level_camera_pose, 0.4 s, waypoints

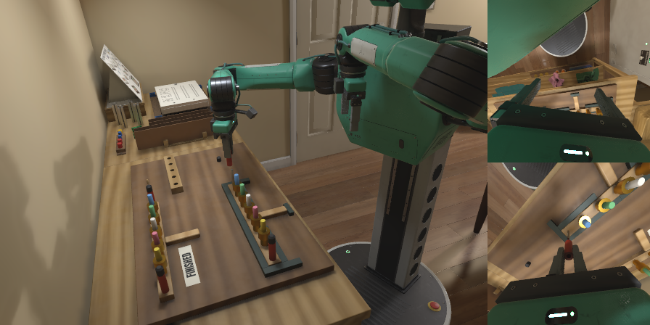R -88 507 958, -1 100 0, -23 0 -97, 17. L 266 384 882, 1 100 1, -6 1 -100, 110. Base. Camera 678, -4 50 87, 100 8 0
R478627490499600500477500403017 L566596470501600501494501400110 B500500500

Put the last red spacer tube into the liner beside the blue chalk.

R479634489499600500477500403013
